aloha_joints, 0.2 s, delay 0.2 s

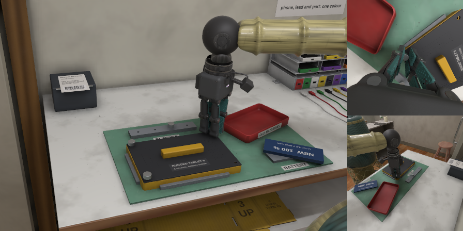R joints 113 38 77 106 -73 -86 -151, 702 -96 49, 0 0 -100, -59 81 0, 13. Torso joints 393. Camera -31 285 513, 82 -31 -47, -33 -94 5
[1.967, 0.670, 1.342, 1.854, -1.269, -1.509, -2.636, 0.12, 0.393]

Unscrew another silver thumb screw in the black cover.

[1.997, 0.665, 1.304, 1.856, -1.251, -1.484, -2.245, 0.23, 0.394]
